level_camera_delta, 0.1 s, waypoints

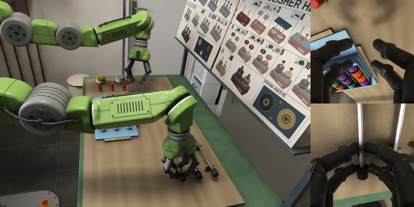R 126 540 464, 17 98 4, 96 -18 24, 3, tips 18 -10 147, 18 9 146, -18 15 146, -18 -16 146. L -41 472 918, -4 97 -25, 99 0 -16, 28, tips 18 22 147, 18 -22 146, -18 -22 147, -18 22 146. Base. Camera 582, 5 54 84, 100 -9 0

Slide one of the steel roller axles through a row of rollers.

R499495500501500502497t500510496i500486493m500488495r500512496 L500500500500500500499t500499499i500500500m500500500r500500500 B500500500
